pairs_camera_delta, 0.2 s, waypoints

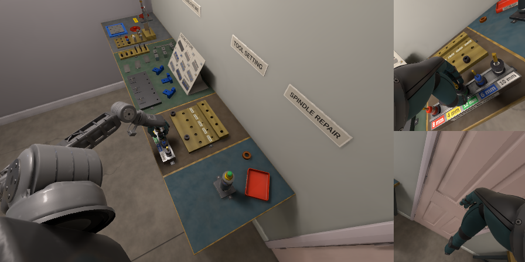R 345 453 53, 0 56 83, 89 -37 25, 96, tips 15 -12 123, 21 106 124, 4 106 125, -13 107 122. L -177 14 857, -1 56 83, -91 34 -24, 30, tips 15 -24 125, 24 -69 125, 7 -69 125, -10 -40 65. Base. Head 63 56. Camera 782, 0 -56 -83

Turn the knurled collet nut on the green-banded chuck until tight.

R: position x=+0 y=+0 z=+0 rotation rx=+0.0 ry=-0.1 rz=+0.0 | L: position x=+2 y=+0 z=+0 rotation rx=+0.5 ry=-14.7 rz=-22.5 grip=-1 thumb thumb_x=+0 thumb_y=+0 thumb_z=+0 index index_x=+0 index_y=+0 index_z=+0 middle middle_x=+0 middle_y=+0 middle_z=+0 ring ring_x=+0 ring_y=+0 ring_z=+1 | base forward=+0 left=+0 turn_left=+0.0
